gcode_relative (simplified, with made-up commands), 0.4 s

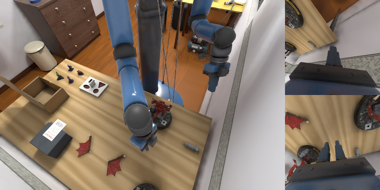R 578 -236 108, 10 9 -99, -59 81 1, 21. L 436 121 154, 41 -11 -91, -1 99 -12, 0. Base. Camera 727 -276 687, -55 13 -83, 28 96 -4

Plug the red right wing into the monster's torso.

T1 G91 G1 X-6.0 Y-71.2 Z-23.6 A-1.1 B-3.1 C16.1 S20.7
T2 G91 G1 X0.0 Y0.0 Z0.0 A0.0 B0.0 C0.0 S0.3
